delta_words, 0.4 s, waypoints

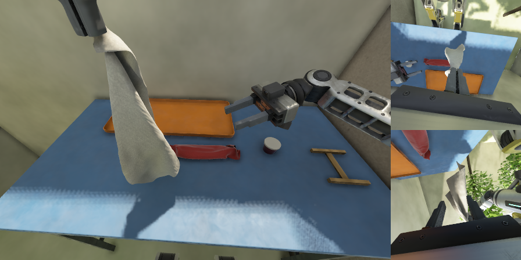R 96 232 277, -93 26 -25, 26 0 -97, 50. L -113 29 189, 0 100 0, -98 0 18, 3. Base. Camera 460, 0 71 70, 100 0 0

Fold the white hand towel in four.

R up 4 away 6 ccw 1 L left 1 down 1 near 3 cw 17 open 2 B500500500
